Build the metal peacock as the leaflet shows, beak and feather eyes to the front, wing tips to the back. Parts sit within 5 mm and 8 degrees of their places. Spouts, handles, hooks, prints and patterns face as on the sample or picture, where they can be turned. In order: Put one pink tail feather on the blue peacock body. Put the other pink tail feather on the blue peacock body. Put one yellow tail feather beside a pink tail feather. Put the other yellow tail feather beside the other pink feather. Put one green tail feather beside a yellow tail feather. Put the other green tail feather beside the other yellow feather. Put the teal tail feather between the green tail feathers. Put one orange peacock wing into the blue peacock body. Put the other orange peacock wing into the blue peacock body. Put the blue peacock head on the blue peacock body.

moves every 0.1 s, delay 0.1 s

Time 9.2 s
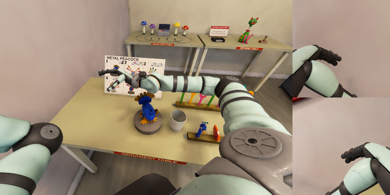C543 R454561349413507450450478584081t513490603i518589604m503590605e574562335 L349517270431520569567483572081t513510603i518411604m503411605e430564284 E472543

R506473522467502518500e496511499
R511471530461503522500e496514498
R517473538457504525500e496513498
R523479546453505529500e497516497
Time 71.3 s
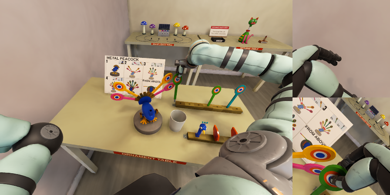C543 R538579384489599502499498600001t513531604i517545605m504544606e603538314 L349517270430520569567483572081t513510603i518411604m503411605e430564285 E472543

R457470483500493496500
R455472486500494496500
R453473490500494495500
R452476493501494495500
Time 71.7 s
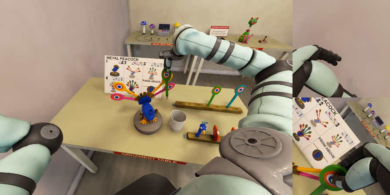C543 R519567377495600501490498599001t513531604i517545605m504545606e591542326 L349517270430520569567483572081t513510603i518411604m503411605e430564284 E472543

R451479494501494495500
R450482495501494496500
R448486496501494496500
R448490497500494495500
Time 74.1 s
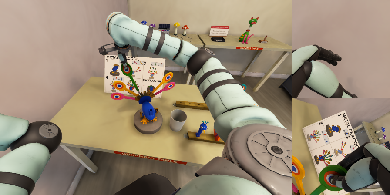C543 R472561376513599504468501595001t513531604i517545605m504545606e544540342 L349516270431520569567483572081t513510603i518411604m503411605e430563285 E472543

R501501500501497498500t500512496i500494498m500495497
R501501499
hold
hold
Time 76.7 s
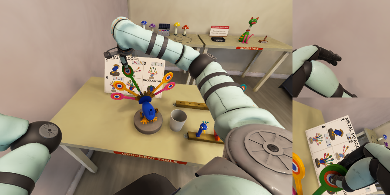C543 R472564377512599506461499592001t513531604i518546605m503545605e547544343 L349516270431520569567483572081t513510603i518411604m503411605e430563285 E472543

hold
R502504499
R504509499
R505510500
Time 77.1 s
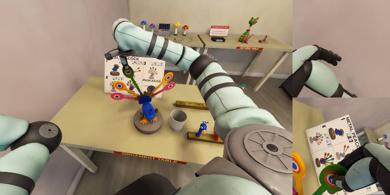C543 R473565377512599506461499592001t513531604i518546605m503545605e547545343 L349516270431520569567483572081t513510603i518411604m503411605e430563285 E472543

R505508500
R503504499
hold
hold
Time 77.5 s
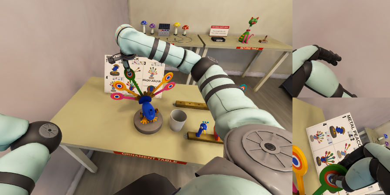C543 R474568377511599507461498592001t513531604i518546605m503545605e549547342 L349516270431520569567483572081t513510603i518411604m503411605e430563285 E472543

Rt500506498i500496499m500498499
Rt501500500i500499500m500499500
Rt500499500i500501500m500501500
Rt500498500i500502500m500502500
Ri500503500m500503500
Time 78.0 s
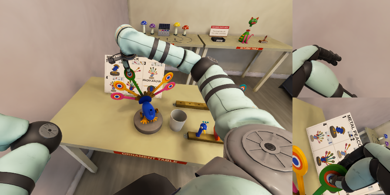C543 R474569377512599506461499592004t514529604i518547606m503546605e549547343 L349516270431520569567483572081t513510603i518411604m503411605e430563285 E472543

Rt500498500i500503500m500503500
Rt499495500i500506500m500507500
Rt499497500
Rt499498500
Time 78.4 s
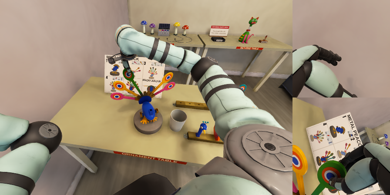C543 R474569377512599506461499592013t513526604i518552606m503551605e549547342 L349516270431520569567483572081t513510603i518411604m503411605e430563285 E472543

Rt500499500
R499494498t500498501i500502500m500502500
R496485497
R499477497500501500500t500498500i500502500m500502500
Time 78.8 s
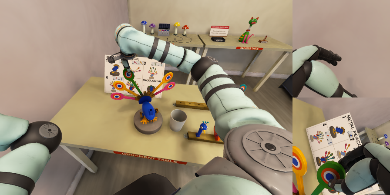C543 R474567377512599506461499592018t513524605i518555606m503554605e549547342 L349516270431520569567483572081t513510603i518411604m503411605e430563285 E472543

R508472498500502501500
R523478501500503502500
R541492504500504503500
R552503506499505504500e546508492 Le501501500
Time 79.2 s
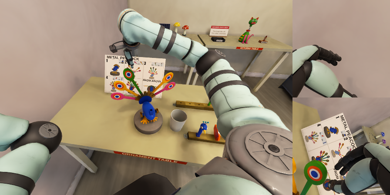C543 R483559378509599506465497594021t513523604i518556606m503556605e558541341 L349517270431520569567483572081t513510603i518411604m503411605e431563285 E472543

R555508506499506504500e547510489 Le501500500
R554510506499506504500
R552511506499506503500
R551511506499506503500
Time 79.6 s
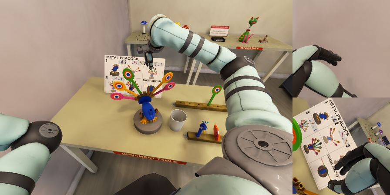C543 R503563381503600504473497596021t513523604i518556606m503556605e573544337 L349516270431520569567483572081t513510603i518411604m503411605e430563285 E472543

R551512506499505503500
R551512505499505503500
R551512505499506504500
R551513506499506504500
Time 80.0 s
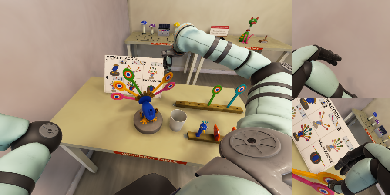C543 R529569385497600503482497598021t513523604i518556606m503556605e596542321 L349516270431520569567483572081t513510603i518411604m503411605e430563285 E472543

R552513506499506503500
R551513506500506503500
R550514505500505504500
R550514505499505504500
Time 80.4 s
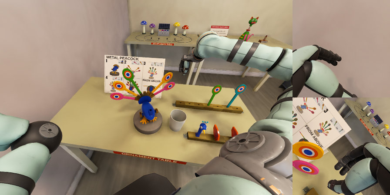C543 R548575388493600502489497599021t513523604i518556606m503556605e604535310 L349516270431520569567483572081t513510603i518411604m503411605e430563285 E472543

R549514505499506504500
R549514506500506504500
R551515506500506504500
R551516506500506504500
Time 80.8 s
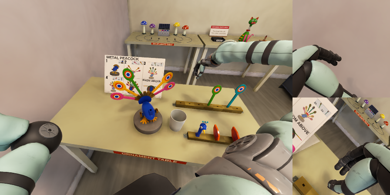C543 R574584391486599502499498600021t513523604i518556606m503556605e605520301 L349516270431520569567483572081t513510603i518411604m503411605e430563285 E472543

R551516505500506503500
R550517505499505503500
R549518505499505503500
R549518505500506503500
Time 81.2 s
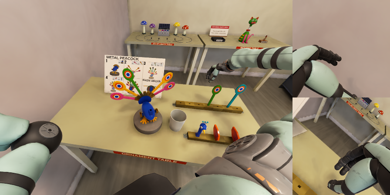C543 R596592394480598502507499600021t513523604i518556606m503556605e607524301 L349516270431520569567483572081t513510603i518411604m503411605e430563285 E472543

R548518505500506503500
R539522503500504503500
R523526501500502502500
R510526500500501500500
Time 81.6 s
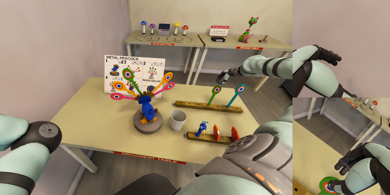C543 R611600397476597503513500599021t513523604i518556606m503556605e608531304 L349516270431520569567483572081t513510603i518411604m503411605e429563285 E472543

R503522499
R500514498
hold
R498499498
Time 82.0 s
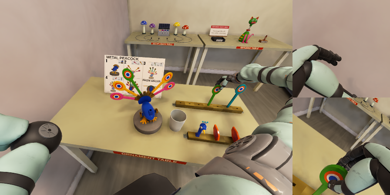C543 R613609397476597503514500599021t513523604i518556606m503556605e608538306 L348516270431520569567483572081t513510603i518411604m503411605e429563285 E472543

hold
hold
hold
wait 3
Rt500505500i500494500m500495500
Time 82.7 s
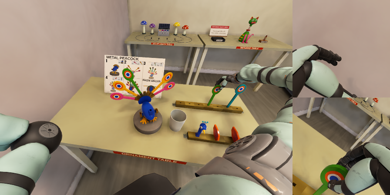C543 R613609397476597503514500599021t513523604i518556606m503556605e608539306 L349516270431520569567483572081t513510603i518411604m503411605e429563285 E472543

hold
Rt500505500i500494500m500494500
Rt500504500i500493500m500494500
Rt500504500i500494500m500494500
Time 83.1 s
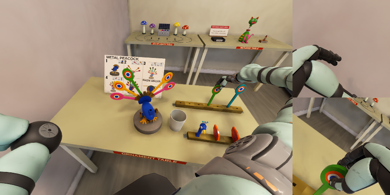C543 R613609397476597503514500599010t513528604i518550606m503550606e608539306 L349516270431520569567483572081t513510603i518411604m503411605e429563285 E472543

Rt500504500i500493499m500494499
Rm500494499
Rt500505498i499496498m501499499
Rt501510496i499494497m501499498
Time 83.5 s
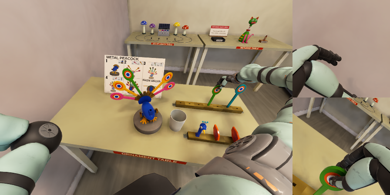C543 R613609397476597503514500599003t513529605i518545606m503545606e608539306 L349516270431520569567483572081t513510603i518411604m503411605e429563285 E472543

Rt502514495i499492497m501498498
R499493498m500496498
R499485498t501512496
R497478498
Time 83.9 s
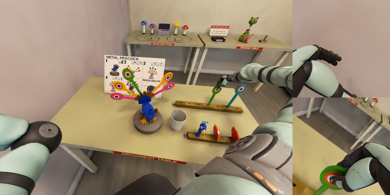C543 R613607397476597503514500599002t513531604i518545606m503546605e608537305 L349516270431520569567483572081t513510603i518411604m503411605e429563285 E472543

R494473498500500501500
R483472496500498502500
R466474494500495504500
R456475492499494505500
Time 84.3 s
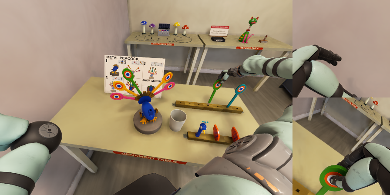C543 R605596396473596503511500599002t512531604i518545606m503546605e607529303 L348516270430520569567483572081t513510603i518411604m503411605e429563285 E472543

R453475491499494505500
R452475491500493506500
R452475491500493506500
R452475491499494506500
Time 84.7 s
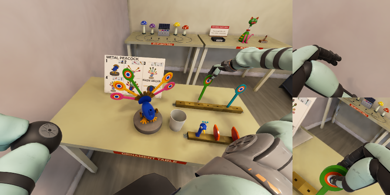C543 R584586393466594499501501600002t512531604i518545606m503546605e606521300 L349516270430520569567483572081t513510603i518411604m503411605e430563285 E472543

R452475491499493506500
R452475491499493506500
R452475491499493506500
R452475491500493506500
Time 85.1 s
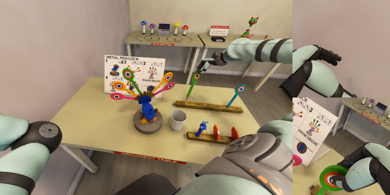C543 R566577389460591495492503600002t512531604i518545606m503546605e605519300 L349516270430520569567483572081t513510603i518411604m503411605e430563285 E472543

R452475492500494506500
R452475493500494506500
R453476495499493506500
R452476497499493506500
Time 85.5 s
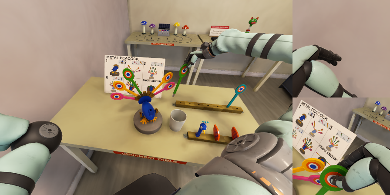C543 R545567387453588490483502598002t512531604i518545606m503546605e606523303 L349516270430520569567483572081t513510603i518411604m503411605e430563285 E472543

R452476499500493506500
R455480504500493506500
R460487511500494506500
R469496511500496504500
